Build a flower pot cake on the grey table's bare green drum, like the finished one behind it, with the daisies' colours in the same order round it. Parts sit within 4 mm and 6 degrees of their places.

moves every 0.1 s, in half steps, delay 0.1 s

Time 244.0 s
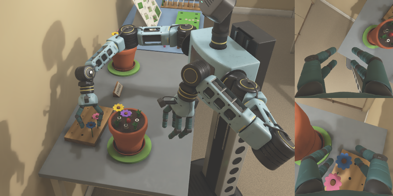C538 R439727493509582444401500484055t519465631i519535631m481536631r481465631e479670585 L521675430475597491467500594035t519526631i519474631m481474631r481526631e589658395

Rt500504500i500496500m500496500r500504500
Rt500505500i500495500m500495500r500505500
Rt500505500i500495500r500505500
Rt500505500i500495500m500494500r500501500
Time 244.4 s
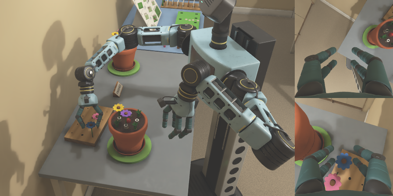C538 R439727493509582444401500484044t519470631i519530631m481530631r481470631e479670585 L521675430475597491467500594035t519526631i519474631m481474631r481526631e589658395

Rt500500499i500499499m500498499r500502499
hold
Rt500499500i500501500
R504496503
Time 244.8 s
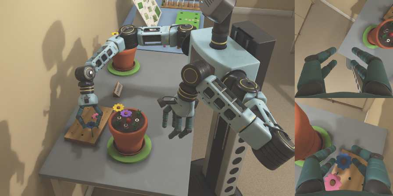C538 R439727493509582444401500484036t519474631i519526631m481529631r481470631e479670585 L521675430475597491467500594035t519526631i519474631m481474631r481526631e589658395

R504488503r500502500
R502478504
R502466504
R501454502
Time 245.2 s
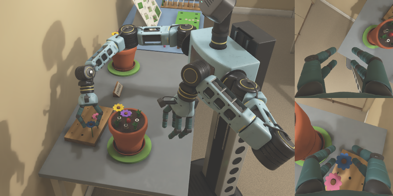C538 R439726493509582444401500484038t519473631i519527631m481529631r481470631e479670585 L521675430475597491467500594035t519526631i519474631m481474631r481526631e589658395

R501434502
R503412501
R504386503500502500500e503446505
R510370506500504500500
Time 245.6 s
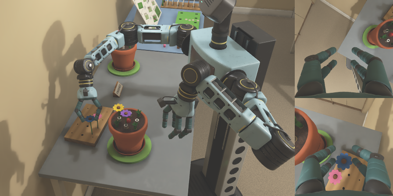C538 R439716493509582444401500484038t519473631i519527631m481529631r481470631e479666586 L521675430475597491467500594035t519526631i519474631m481474631r481526631e589658395

R527366514500510500500
R549372523500516500500
R575388535502522499500
R595406545502524499500
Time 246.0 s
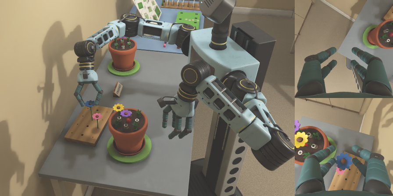C538 R442695494506582443401499489038t519473631i519527631m481529631r481470631e480655590 L521675430475597492467500594035t519526631i519474631m481474631r481526631e589658395

R613426550502526499500
R623440547502528499500e542462578
R627448530501530497500
R631452505501530497500
